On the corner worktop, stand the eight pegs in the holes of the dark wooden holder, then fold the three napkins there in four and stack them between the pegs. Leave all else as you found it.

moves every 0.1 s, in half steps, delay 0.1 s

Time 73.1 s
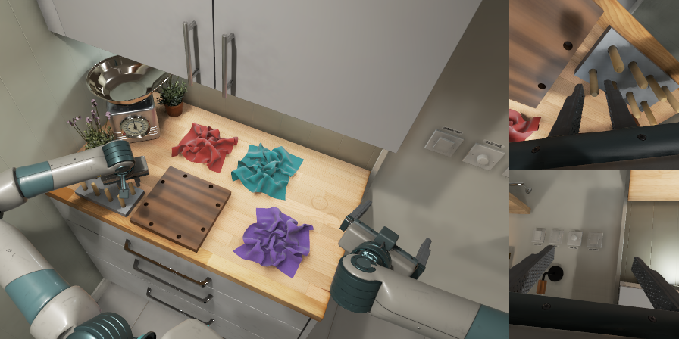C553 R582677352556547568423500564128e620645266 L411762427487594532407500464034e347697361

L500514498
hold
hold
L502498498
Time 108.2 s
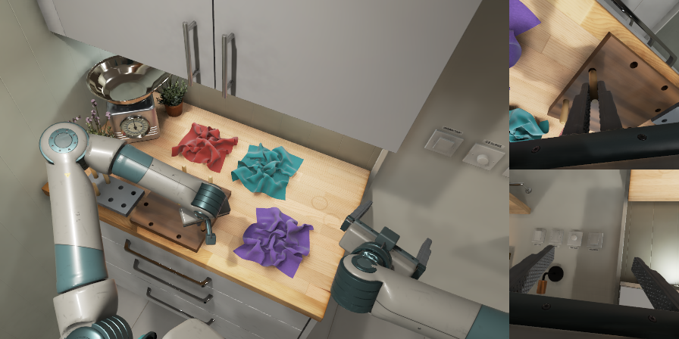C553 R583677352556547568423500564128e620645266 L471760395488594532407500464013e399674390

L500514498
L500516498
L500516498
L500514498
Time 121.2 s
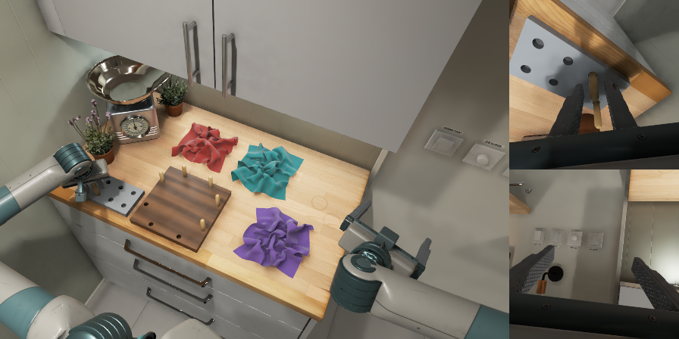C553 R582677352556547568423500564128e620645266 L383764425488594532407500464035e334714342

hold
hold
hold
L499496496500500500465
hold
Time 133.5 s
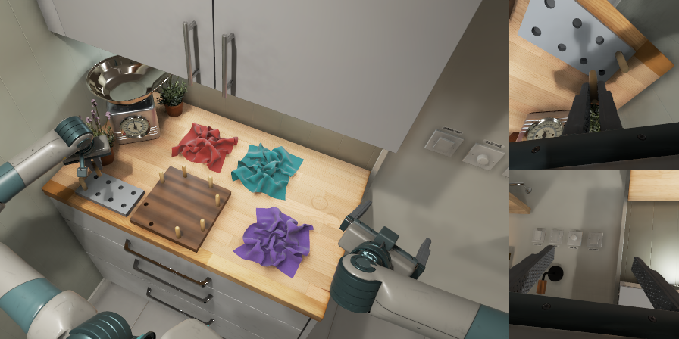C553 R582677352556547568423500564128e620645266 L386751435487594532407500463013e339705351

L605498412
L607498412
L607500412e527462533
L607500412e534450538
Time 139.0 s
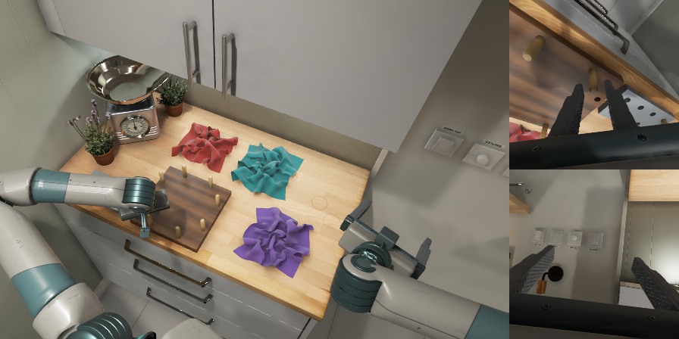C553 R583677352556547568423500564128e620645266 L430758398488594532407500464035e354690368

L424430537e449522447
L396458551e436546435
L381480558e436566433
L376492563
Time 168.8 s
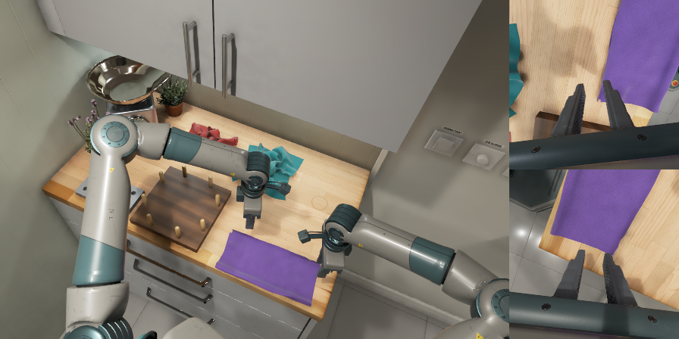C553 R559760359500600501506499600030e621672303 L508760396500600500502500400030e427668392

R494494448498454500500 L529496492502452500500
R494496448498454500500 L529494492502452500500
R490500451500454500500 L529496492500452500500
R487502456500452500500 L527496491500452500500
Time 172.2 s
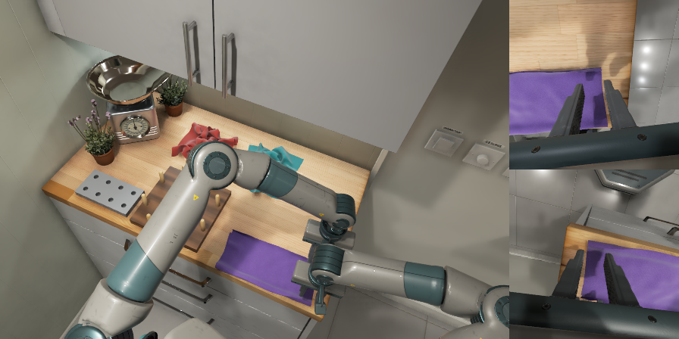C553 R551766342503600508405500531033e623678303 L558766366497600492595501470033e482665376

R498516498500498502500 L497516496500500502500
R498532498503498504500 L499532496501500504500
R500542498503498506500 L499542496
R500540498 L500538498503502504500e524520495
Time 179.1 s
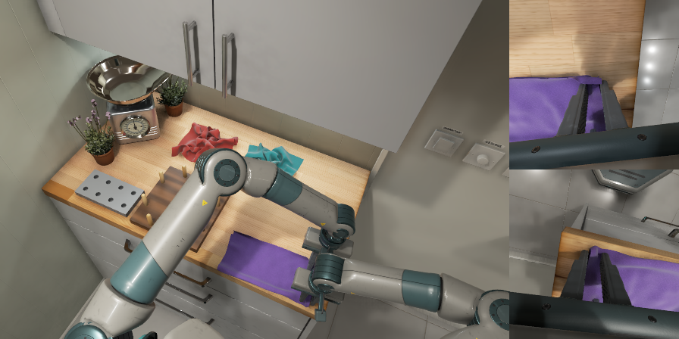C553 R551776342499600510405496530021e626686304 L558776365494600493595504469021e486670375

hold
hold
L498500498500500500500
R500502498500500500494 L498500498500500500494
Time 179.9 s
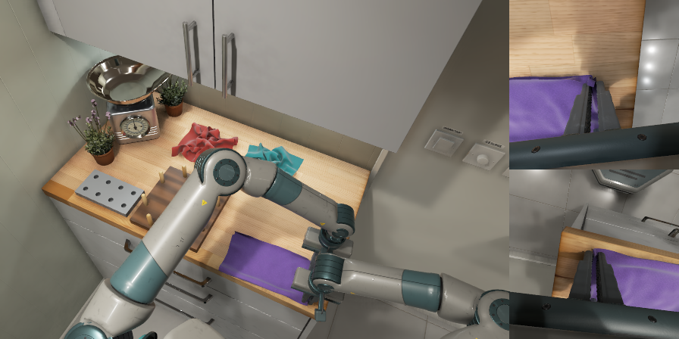C553 R551775342499600510405496530008e626686304 L558776365494600493595504469010e486670375

L498500500500500500495
hold
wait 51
R490490500 L490490502
R482480502 L482478503
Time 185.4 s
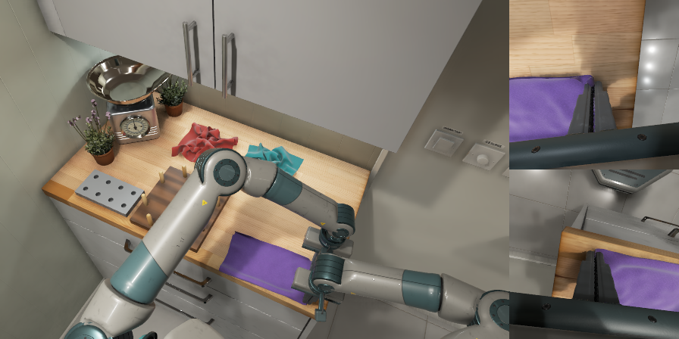C553 R551775343499600510405496530002e626686303 L558776365494600493595504469004e486670375

R474468505 L475468507
R471462506e475468517 L471462508
R463458509500500498500 L465458509500500498500
R458456512499500496500 L460456512
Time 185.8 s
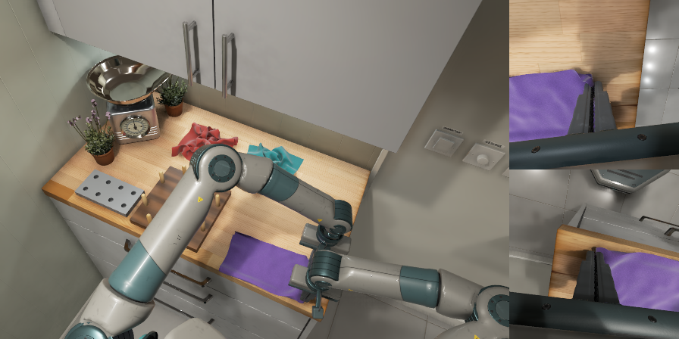C553 R548772343499600510405496530002e624684305 L555772366494600493595504469004e483667376

R448452516 L450450516499500496500
R439448520497500496500 L441446520499500496500
R433444521497502494500 L435444523497500494500
R431442524 L433442523497500494500
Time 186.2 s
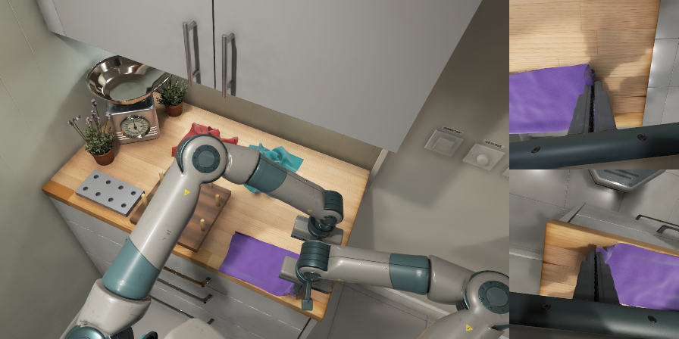C553 R541765346501600509405498530002e617677311 L548765369495600493595502469004e474661378

R431442524499500494500 L433442523497500494500
R431442524499500494500e428454541 L433440523
R433442521e427452535 L433442523499500496500
R431444522499500494500 L431442524499500496500
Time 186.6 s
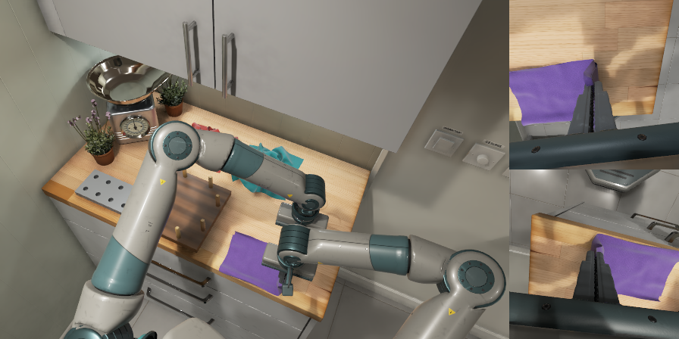C553 R531756350504600508405502531002e606670318 L538756373499600491595499469004e460656381

R429450522 L429450524499500494500
R427462524497502494500 L430462526497502494500
R429484524497502494500 L431486524496502493500
R435508523496502493500 L435508523496500493500e426512517
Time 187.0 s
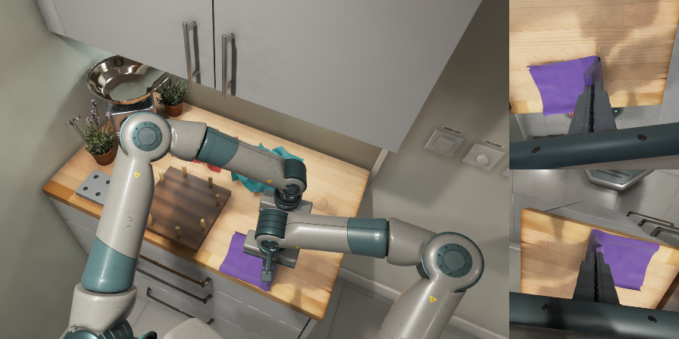C553 R520748354507599507405504531002e594663324 L527748377502600491595496469004e446652382

R441530520498500492500 L441530520498500492500
R446544517498500492500 L447542519499500494500
R450550514499500494500 L450548516499500494500
R450552516499500494500e433524542 L450550516497500494500
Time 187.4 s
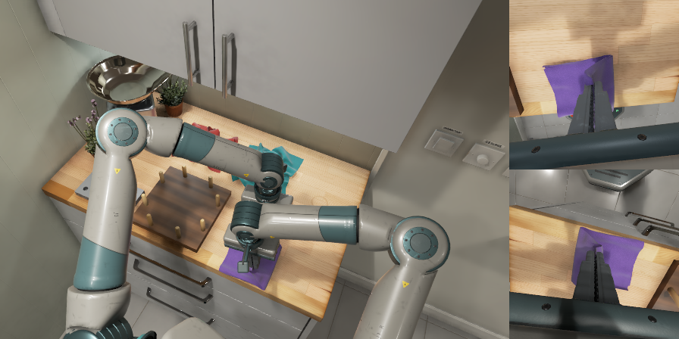C553 R510751358512599505406509531002e581663332 L518751381506599489595491469004e434654385

R450552516499502494500 L450550516497500494500
R450552516499502494500 L451550518498500492500
R450550514499502494500 L450550516498500492500
R452550514499500494500 L452550517498500492500
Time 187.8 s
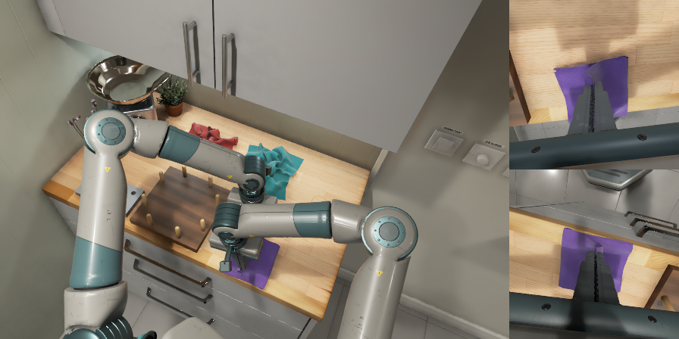C553 R502759361515599504406513532002e570667338 L510759384509599487594487469004e425659388

R456546513499500494500 L456546515
R462540512499500494500 L462540514499500494500e454544515
R475528507 L475526507e468536512
L488514502
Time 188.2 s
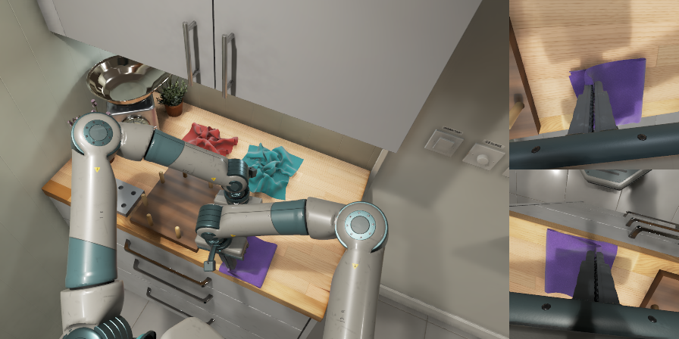C553 R495767363519598503407517532002e560672343 L502767387513598486594484469004e417665390

hold
hold
hold
hold
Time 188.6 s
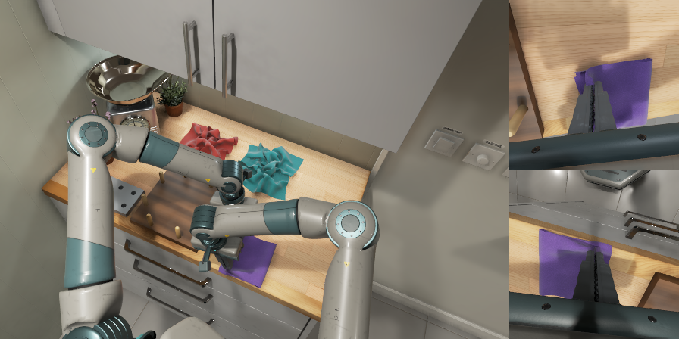C553 R493769364520598503407518532002e557673344 L501769387514598486593482469004e414668391

R498506498499502496500 L494506501499502496500
R495512497496502493500 L490512502499502494500
R495518497496504491500 L488520502496502491500
R495520497496504491500 L487520505496502491500
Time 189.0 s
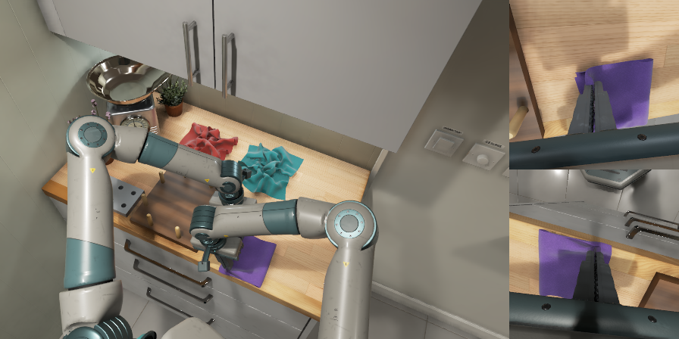C553 R493770364521598502407519533002e556674345 L500770387515598486593481469004e412669391

R497514496496504493500
R499508496 L496506501
hold
hold
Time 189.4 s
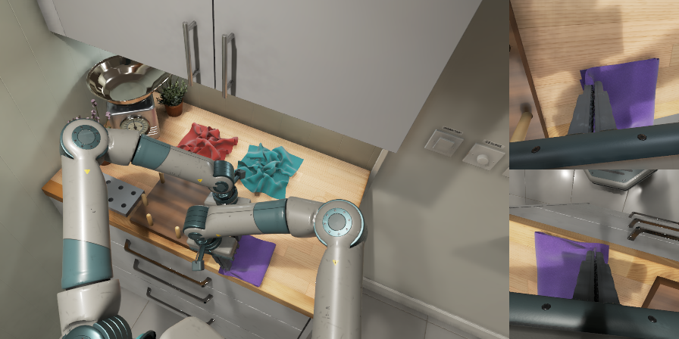C553 R492772364526597500409524534002e552676346 L498772388519597483592477468004e408673392

hold
hold
R501498496500500500514 L502498500502500498512
hold
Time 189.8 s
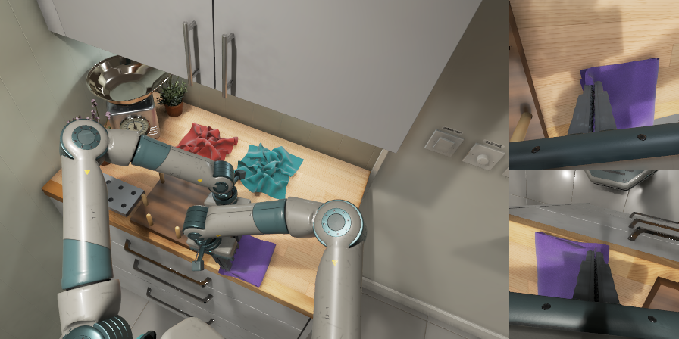C553 R492773364526597500409524534002e551676346 L498773388519597484592477468004e408673392

L502498498
R502498498 L501498496500500500500
hold
hold
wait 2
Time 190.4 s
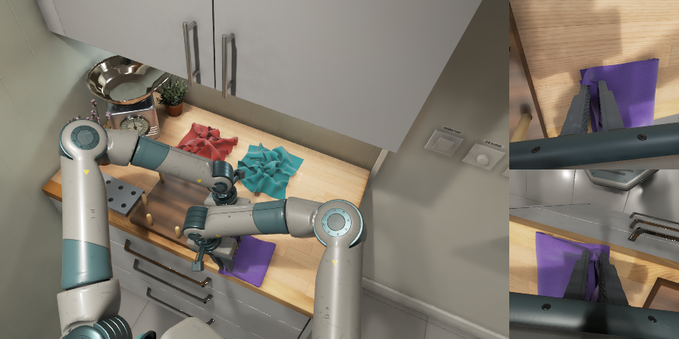C553 R492773364526597500409524534016e551676346 L499773388520597484592476468016e408673392

L501498496
R504498497 L503498495
hold
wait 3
R492496502501500506503 L492496502501500506503
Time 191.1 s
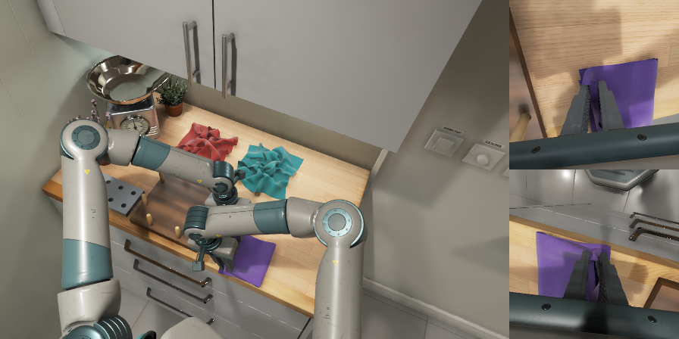C553 R492773364526597500409524534016e552676346 L499773388520597484592476468016e408673392

R483494505504500509509 L485492505504500511511
R477488507505500517500 L481486506505502517500e520490500
R479482506508498521511 L485478505509502523509e531490502
R486472503509498525500 L492472502509502527500e547482501
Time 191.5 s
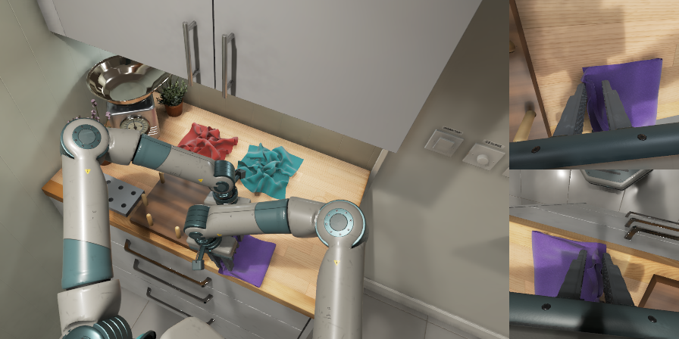C553 R490772365522598501408520534025e553676346 L497772389515598485593480468027e409671392

R492468502509498527500 L500468498511500526500
R498472498508500521500 L506474497508500521500
R500482498505500513500
hold
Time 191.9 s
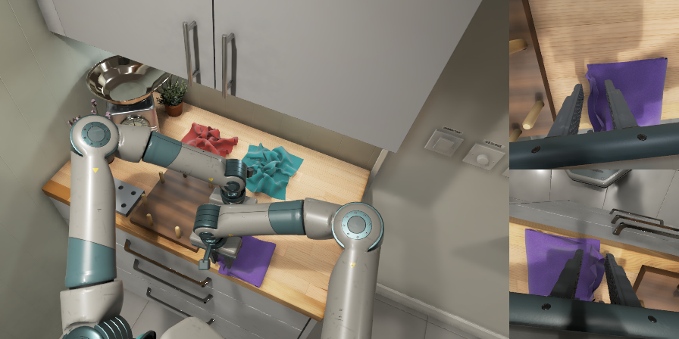C553 R488768366509599506406506534036e561675344 L496768389502599490594494467036e416667391

L498496498
hold
hold
hold
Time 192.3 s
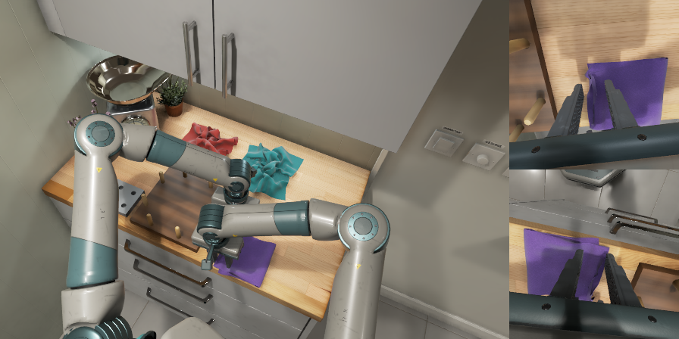C553 R488767366506600507406504534036e563675344 L496767389500600491594497466036e418667391

hold
R501514504504504497508 L504514501505504495504
R498528509505506495509 L505526505509508492500
R496534511505506495500e475510509 L503534506509508492500
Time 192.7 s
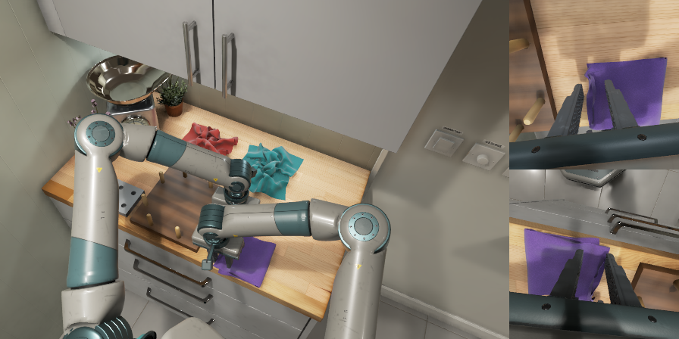C553 R488767366506600507406504534036e563675344 L497767389500600491594497466037e418667391

R497530507 L503530504
R500524502 L502524500
R502520498502502500500 L504520499
R502520498 L504518497
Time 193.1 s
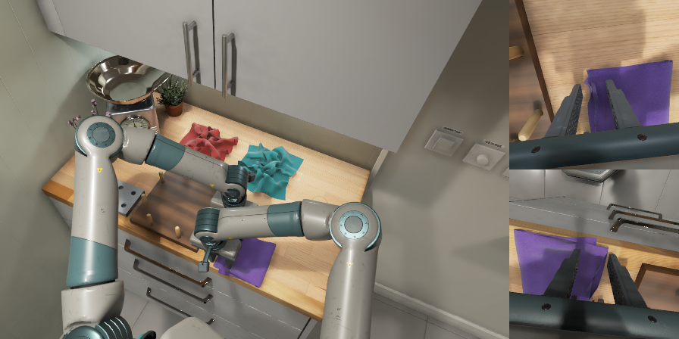C553 R488772368509599509407505537045e559676345 L497772390503600494593495463040e418669392

R500518498 L502518498
R500514498
hold
R502504498
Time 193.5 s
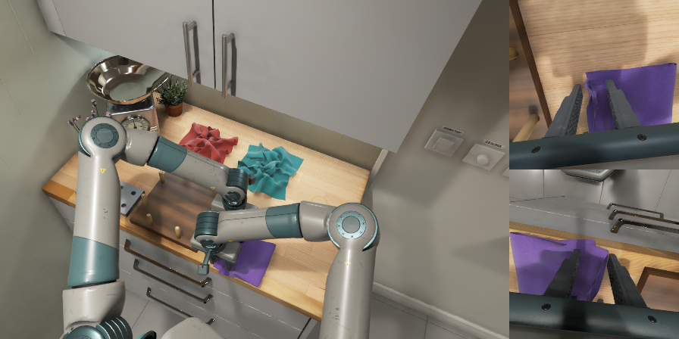C553 R488775368509599509407505538045e559678345 L497775390503600495593495463040e418671393

hold
L500500498
hold
R502504498500500500492 L500500498500500500494
hold
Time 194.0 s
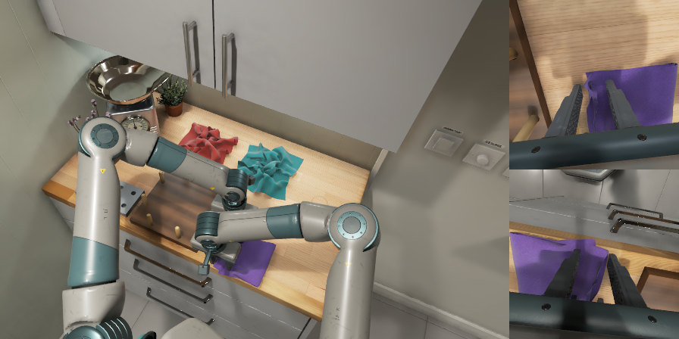C553 R488775368509599509407505538045e559678345 L497776390504600495593495463040e418671393

hold
hold
R502504498500500498493 L502500498500500500493
hold
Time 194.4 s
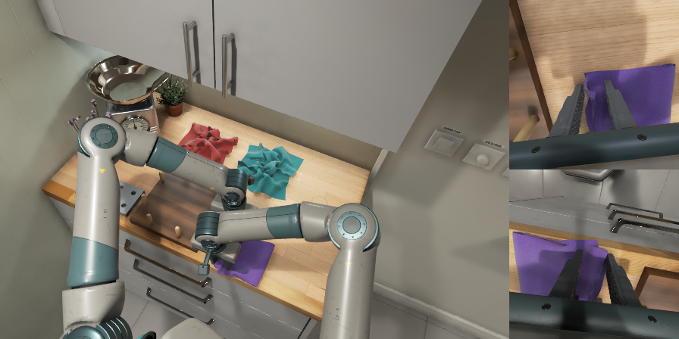C553 R488775368509599509407505538037e559678345 L497776390504600495593494463034e418671393

R500504498500500500500
hold
R500504498500500502493 L500500498500500500494
hold
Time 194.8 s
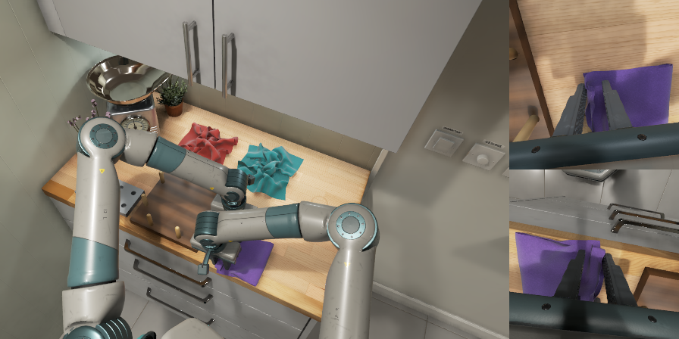C553 R488775368509599509407505538030e559678346 L497776390504600495593494463027e418671393

hold
hold
R502504498500500500492 L502500498500500502494
hold
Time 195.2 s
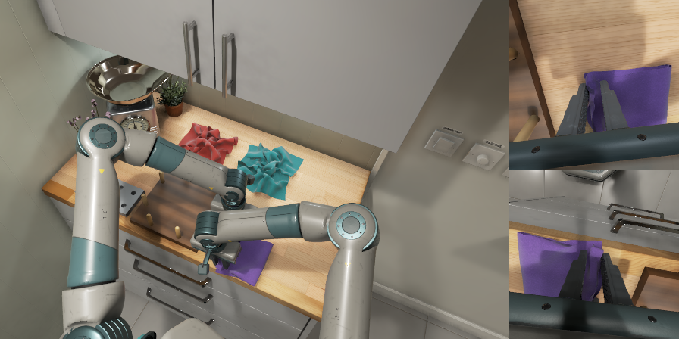C553 R488775368509599509407505538023e559678346 L497776390504600494593494463021e418671393

hold
R502504498
R502504498502500500492 L500500498500500500493
hold
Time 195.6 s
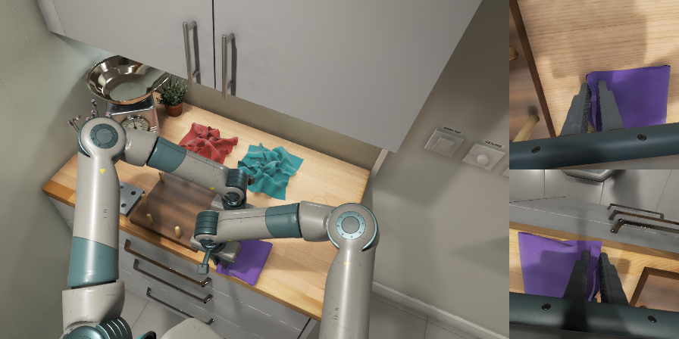C553 R487775368509599509407505538016e559678346 L497776390504600495593494463016e418671393

R502504498500500500495 L500502498500500500494
R502506498500500500495 L502502498500500500494
R504506497500500500495 L502502498500500500495
R504506497500500500495 L502500498500500500495
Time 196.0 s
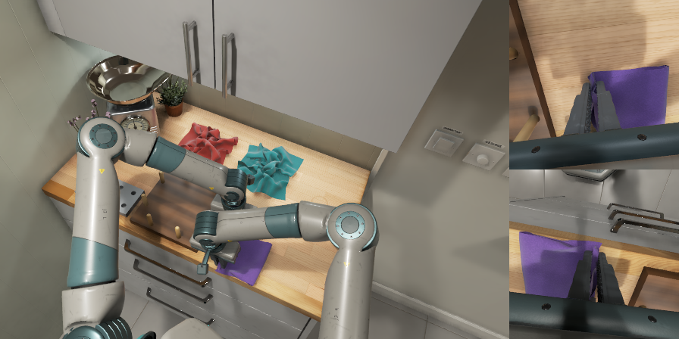C553 R487775368509599509407505538010e558678346 L497776390504600495593494463010e418671393

R504506497500500500495 L500500498500500500495
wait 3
L502502498
hold
hold
R509492494502500502500 L505488495502500502500
R513478491 L511474494503500504500
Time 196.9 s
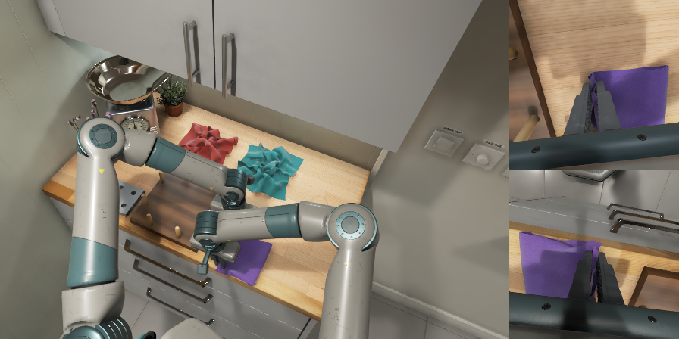C553 R487775368509599509407505538010e559678346 L497776390504600495593494463010e418671393

R518464490505500503500 L517460491505502503500
R518452488505502503500 L520450488505502503500
R520448488505502503500 L520448488507502503500
R518448488505502503500 L520448488505502503500
